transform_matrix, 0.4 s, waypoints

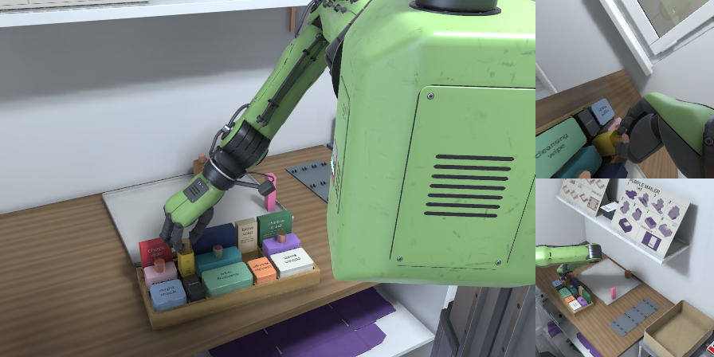R 354 -335 112, 22 -22 -95, 74 67 1, 11, tips 15 33 124, 23 60 125, 6 59 125, -10 43 56. Base. Camera 185 410 662, 2 -88 -48, -100 -4 2
matrix: -0.639 0.738 0.215 0.354 0.705 0.674 -0.220 -0.335 -0.307 0.011 -0.952 0.112; gripper: 0.011; thumb: 0.015 0.033 0.124; index: 0.023 0.060 0.125; middle: 0.006 0.059 0.125; ring: -0.010 0.043 0.056
base: 0.000 0.000 0.000

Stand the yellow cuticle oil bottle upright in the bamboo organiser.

matrix: -0.639 0.738 0.215 0.354 0.705 0.674 -0.220 -0.334 -0.308 0.011 -0.951 0.111; gripper: 0.000; thumb: 0.016 0.047 0.120; index: 0.022 0.053 0.123; middle: 0.006 0.052 0.122; ring: -0.010 0.042 0.056
